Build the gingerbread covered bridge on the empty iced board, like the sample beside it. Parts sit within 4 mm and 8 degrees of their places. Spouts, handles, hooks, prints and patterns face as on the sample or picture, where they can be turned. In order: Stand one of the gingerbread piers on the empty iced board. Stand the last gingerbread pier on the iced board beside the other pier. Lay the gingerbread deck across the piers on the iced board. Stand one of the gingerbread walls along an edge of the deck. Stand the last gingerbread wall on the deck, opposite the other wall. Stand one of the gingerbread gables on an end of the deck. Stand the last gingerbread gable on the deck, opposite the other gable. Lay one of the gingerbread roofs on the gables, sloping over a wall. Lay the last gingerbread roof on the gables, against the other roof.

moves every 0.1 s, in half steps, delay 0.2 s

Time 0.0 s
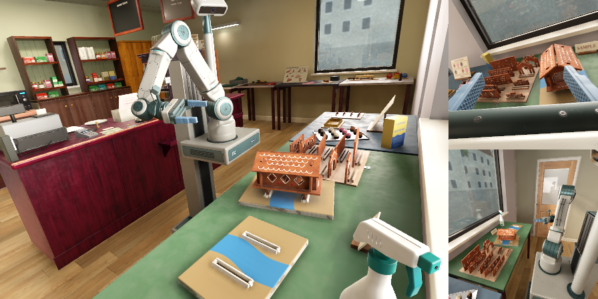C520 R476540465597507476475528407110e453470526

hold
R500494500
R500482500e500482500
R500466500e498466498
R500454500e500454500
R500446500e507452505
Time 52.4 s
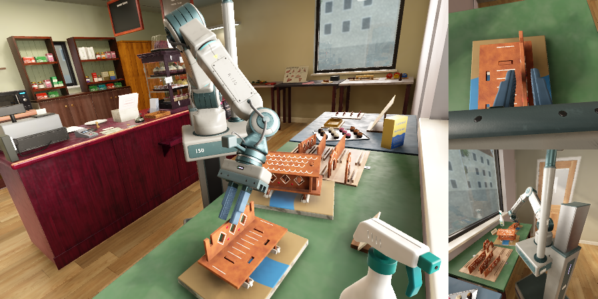C520 R495579360458575450424500565020e476474435

R571488490500460500500
R576488491500460500500
R577490497500460500500
R578492501500460500500
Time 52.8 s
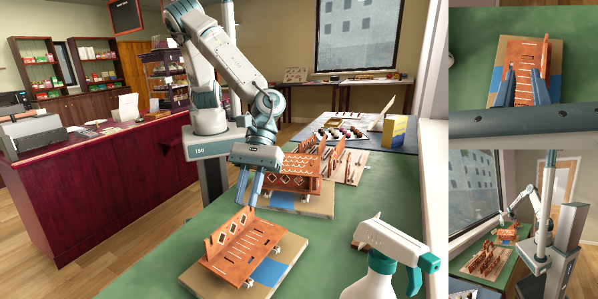C520 R506571359469575442412500547020e477469439

R577494509500460500500e502498502
R579496517500460500500
R577496525500460500500
R578496531500460498500
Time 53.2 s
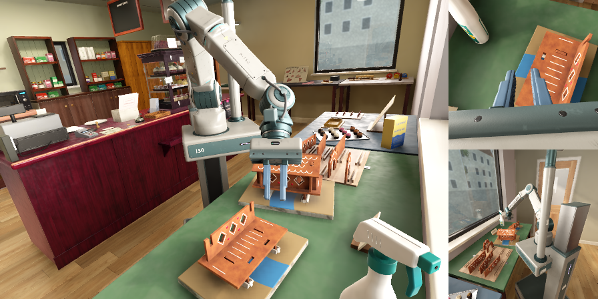C520 R522569359486575436402500521020e479468440

R579498539500460498500
R579498545500460500500e505496505
R578498552500458500500
R575498556500460500500
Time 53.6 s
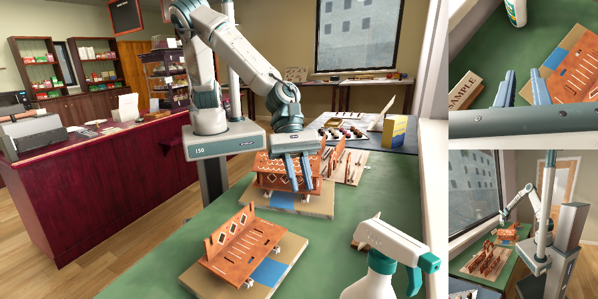C520 R538569365505575434400500492020e480467441

R574500561500460500500
R575502566500460500500
R574502571502460500500
R572500575502460500500e506500501
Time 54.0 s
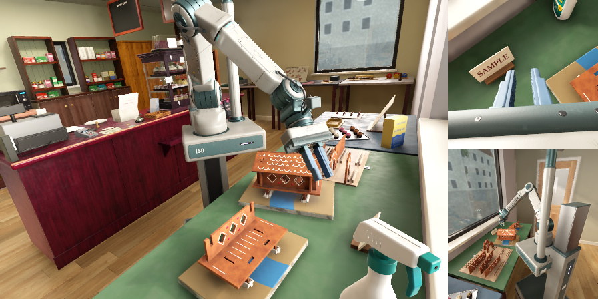C520 R554569377524575438407500464020e482466443

R569500580500460500500e505502497
R565502581500460498500e508502498
R567502587500458498500e515500501
R565504589500460500500e516502499
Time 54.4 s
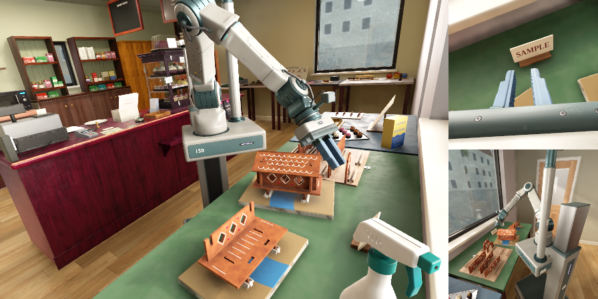C520 R569569392540575447421499439020e484465443

R562502594500460500500e516502499
R556502593502460500500e516504499
R552502596502460500500
R550504598500460500500
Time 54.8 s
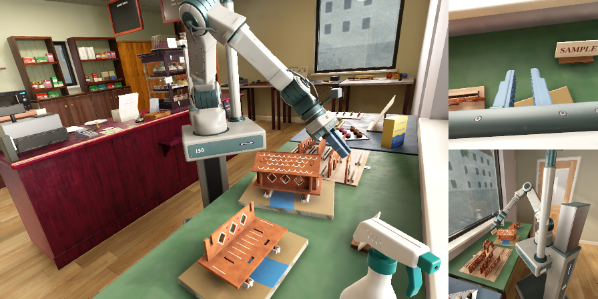C520 R583569410553575461441499419020e487465443

R545506599500460500500
R541506600500460500500
R535506601500460500500
R531506602502458500500
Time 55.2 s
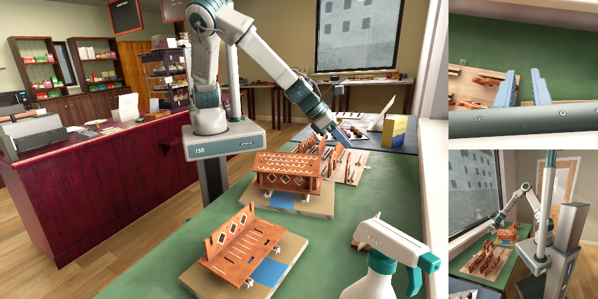C520 R593570430562575478467500406020e492466443

R525508603502460500500
R519508602500460500500
R513510605500460500500
R507510605500460500500
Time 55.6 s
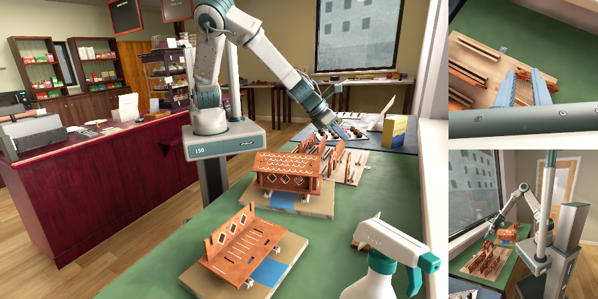C520 R599571451566575496495500400020e498467443

R498512602502460500500
R492514602502460500500
R484516603502460500500
R476518605500460500500
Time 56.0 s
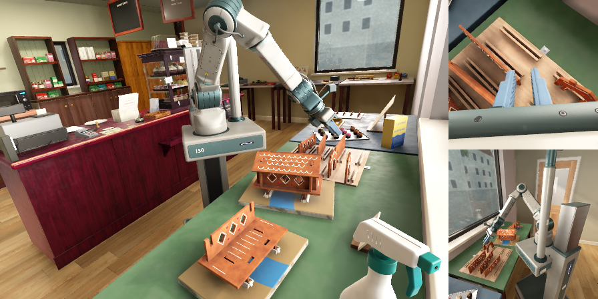C520 R601574473564575515523500403020e504469444

R470520602500458500500
R465520601500460500500
R463522597502460500500
R465524591500462500500
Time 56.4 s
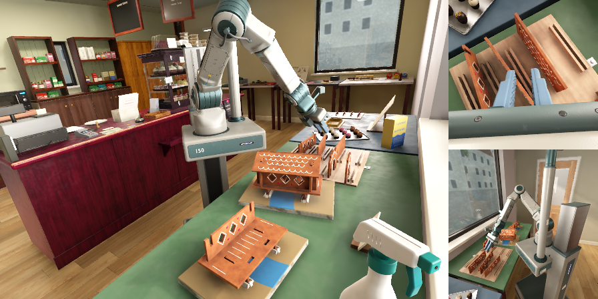C520 R597577494558575533550500413020e509472444

R473530569500472500500e537534492
R485530546500482500500e530538488
R492520522
R497508507
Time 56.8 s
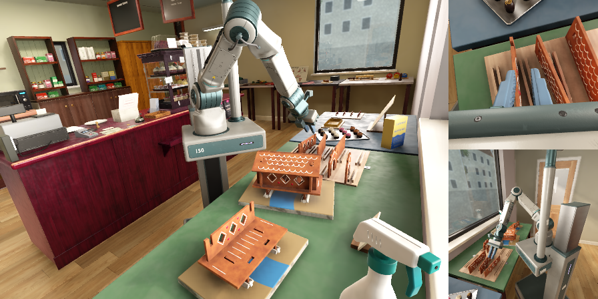C520 R590583512548575546570499429020e517477443

hold
hold
hold
hold
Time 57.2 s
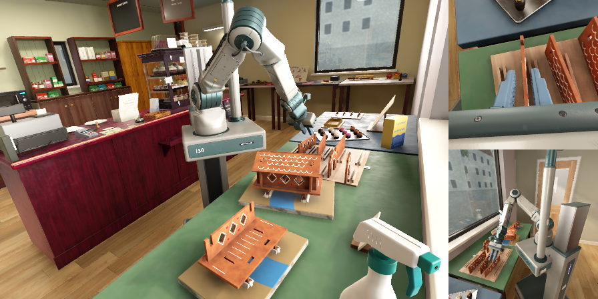C520 R589585515546575548573500431020e519480442

R502510502
R503522504502500500500
R506538507
R508544509
R508540509
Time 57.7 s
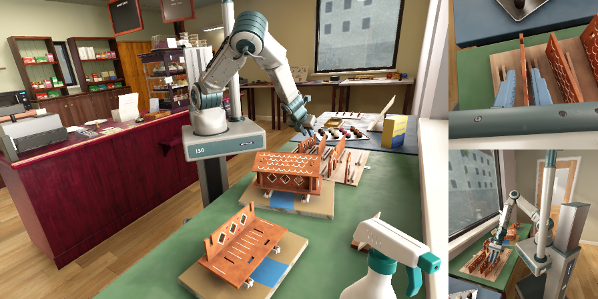C520 R590588516546574549573500431020e520483440

R503528505e511542483
R500514502e504528489
R500506500500500500486
R502502500
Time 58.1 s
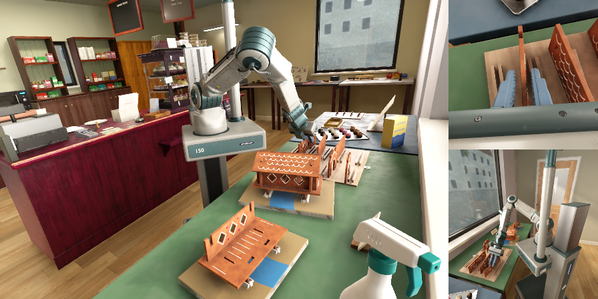C520 R591596517546574549573500431020e524494436

R500502500
hold
R500502500500500500497
hold
